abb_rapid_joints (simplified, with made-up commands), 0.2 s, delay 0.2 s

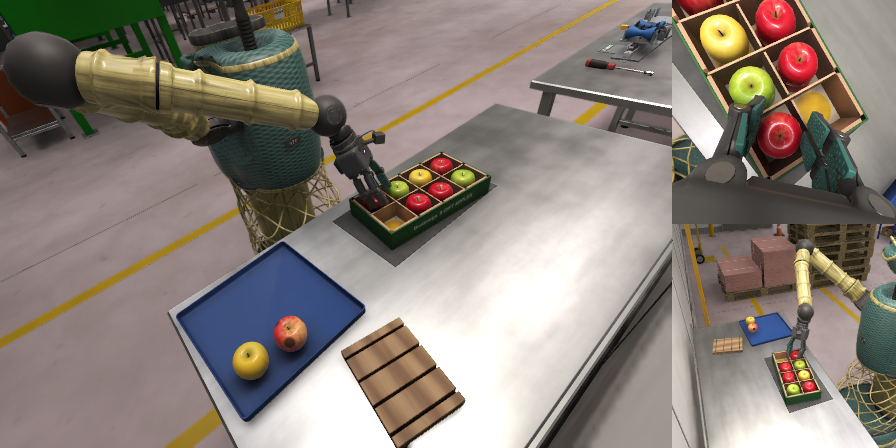R joints 132 32 56 126 95 44 46, 626 21 77, 32 30 -90, 69 -73 0, 57. Torso joints 500. Camera 1171 -386 599, -67 33 -67, 55 82 -14
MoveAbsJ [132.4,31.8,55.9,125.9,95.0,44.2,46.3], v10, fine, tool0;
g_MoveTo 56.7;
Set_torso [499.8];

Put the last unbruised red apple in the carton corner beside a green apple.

MoveAbsJ [132.0,31.7,55.5,126.1,94.1,43.7,47.0], v10, fine, tool0;
g_MoveTo 71.7;
